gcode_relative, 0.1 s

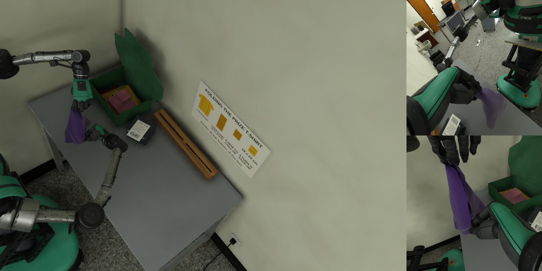R 443 -7 201, -60 43 -68, 58 82 0, 0, tips 13 40 126, 21 50 126, 5 49 125, -13 47 122, -28 49 109. L 451 55 358, -20 9 -98, 37 93 1, 0, tips 14 -52 120, 27 -51 125, 3 -56 125, -12 -49 122, -27 -50 109. Base. Camera 131 -797 1534, 48 30 -82, 74 -65 19

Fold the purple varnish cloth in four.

T1 G91 G1 X-0.1 Y-2.0 Z1.1 A0.0 B-0.2 C-1.0 S0.1
T2 G91 G1 X0.3 Y0.8 Z-1.6 A0.3 B-0.2 C3.4 S0.0
